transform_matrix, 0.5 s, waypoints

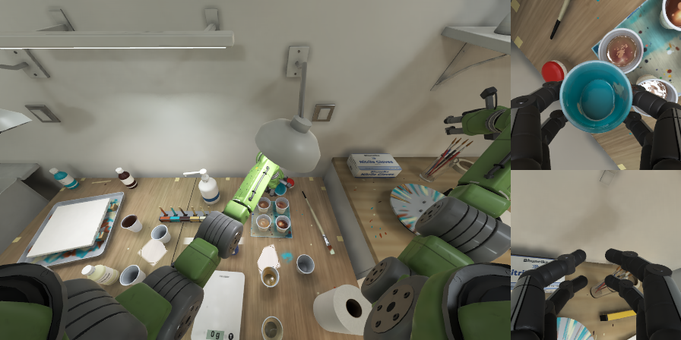R 626 -703 519, 79 -36 -50, -10 -88 47, 22, tips 18 -19 146, 18 19 146, -18 19 146, -18 -19 146. L 613 -109 153, 20 -23 -95, -71 64 -30, 47, tips 19 32 146, 18 -31 146, -18 -29 146, -18 30 146. Base. Head 0 48. Camera 113 -3 843, 67 0 -75, 0 -100 0
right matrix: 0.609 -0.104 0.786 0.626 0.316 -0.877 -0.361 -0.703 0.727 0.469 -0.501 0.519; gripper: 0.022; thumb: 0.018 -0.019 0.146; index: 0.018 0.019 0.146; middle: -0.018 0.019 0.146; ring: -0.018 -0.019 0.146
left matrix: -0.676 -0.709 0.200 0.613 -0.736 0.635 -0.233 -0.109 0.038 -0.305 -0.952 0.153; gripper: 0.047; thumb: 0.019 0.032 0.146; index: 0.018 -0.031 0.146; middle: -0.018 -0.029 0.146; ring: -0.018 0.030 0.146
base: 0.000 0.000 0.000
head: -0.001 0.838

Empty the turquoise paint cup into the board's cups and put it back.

right matrix: 0.610 -0.104 0.786 0.626 0.317 -0.877 -0.362 -0.703 0.726 0.470 -0.502 0.518; gripper: 0.021; thumb: 0.018 -0.018 0.146
left matrix: -0.668 -0.660 0.344 0.612 -0.731 0.667 -0.141 -0.110 -0.137 -0.346 -0.928 0.148; gripper: 0.032; thumb: 0.019 0.030 0.146; index: 0.018 -0.025 0.146; middle: -0.018 -0.024 0.145; ring: -0.018 0.026 0.146
